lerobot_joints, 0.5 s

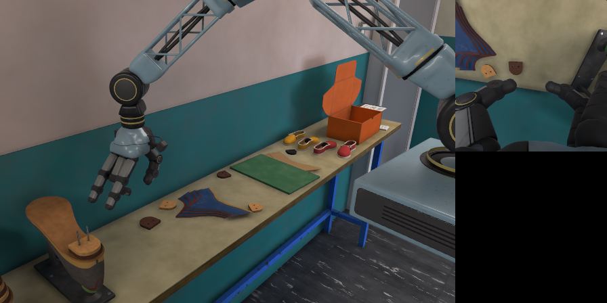R joints -20 50 18 87 -18 46 -60, 700 405 958, 0 1 -100, -26 96 1, 54, tips 0 -40 162, 30 125 157, 0 38 165, -30 125 157. Torso joints 591. Camera -156 871 1468, 67 -63 -39, -68 -74 1
{"j1.pos": -20.4, "j2.pos": 49.6, "j3.pos": 17.8, "j4.pos": 86.9, "j5.pos": -18.1, "j6.pos": 46.1, "j7.pos": -60.4, "grip.pos": 36, "thumb_x.pos": 0.0, "thumb_y.pos": -39.5, "thumb_z.pos": 162.3, "index_x.pos": 30.3, "index_y.pos": 124.6, "index_z.pos": 157.0, "middle_x.pos": 0.0, "middle_y.pos": 37.9, "middle_z.pos": 165.2, "ring_x.pos": -30.3, "ring_y.pos": 124.6, "ring_z.pos": 156.9, "t1.pos": 591.3}

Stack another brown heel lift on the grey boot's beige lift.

{"j1.pos": -17.7, "j2.pos": 56.7, "j3.pos": 16.0, "j4.pos": 85.5, "j5.pos": -20.3, "j6.pos": 40.5, "j7.pos": -63.3, "grip.pos": 36, "thumb_x.pos": 0.0, "thumb_y.pos": -39.6, "thumb_z.pos": 162.6, "index_x.pos": 30.3, "index_y.pos": 124.5, "index_z.pos": 157.1, "middle_x.pos": 0.0, "middle_y.pos": 38.2, "middle_z.pos": 164.6, "ring_x.pos": -30.3, "ring_y.pos": 124.0, "ring_z.pos": 157.5, "t1.pos": 591.4}
